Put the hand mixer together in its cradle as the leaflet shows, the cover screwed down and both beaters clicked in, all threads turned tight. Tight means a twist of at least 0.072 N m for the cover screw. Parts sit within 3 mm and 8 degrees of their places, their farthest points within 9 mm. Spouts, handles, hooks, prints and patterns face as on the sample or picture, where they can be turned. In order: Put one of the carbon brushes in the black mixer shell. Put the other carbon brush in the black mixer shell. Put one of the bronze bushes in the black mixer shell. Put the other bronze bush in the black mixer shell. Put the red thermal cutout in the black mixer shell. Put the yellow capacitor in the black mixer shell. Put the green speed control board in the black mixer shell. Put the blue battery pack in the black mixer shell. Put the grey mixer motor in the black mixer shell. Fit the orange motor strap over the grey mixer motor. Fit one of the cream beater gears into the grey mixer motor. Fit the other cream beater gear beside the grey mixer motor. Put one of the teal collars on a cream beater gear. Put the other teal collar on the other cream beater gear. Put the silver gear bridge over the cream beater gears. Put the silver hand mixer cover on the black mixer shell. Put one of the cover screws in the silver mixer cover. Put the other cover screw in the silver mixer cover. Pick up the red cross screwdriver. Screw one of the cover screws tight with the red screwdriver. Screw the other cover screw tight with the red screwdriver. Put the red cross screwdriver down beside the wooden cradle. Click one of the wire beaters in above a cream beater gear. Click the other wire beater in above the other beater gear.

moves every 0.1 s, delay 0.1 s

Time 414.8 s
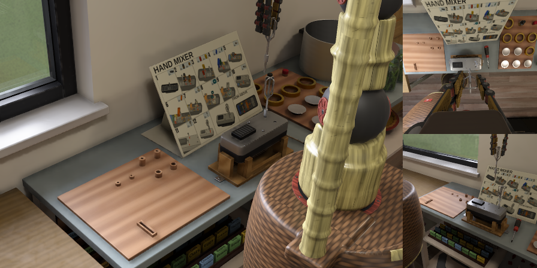C534 R556653615500600501570500571034e571541519

R519512501
R512515500
R507516499500500500500
R504517498
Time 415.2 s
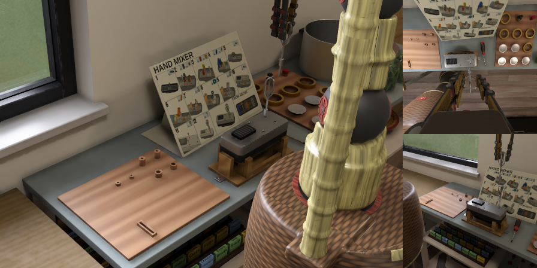C534 R566659616500600500570500571034e574543522

R502518498
R501518499
R501518499
R500519498
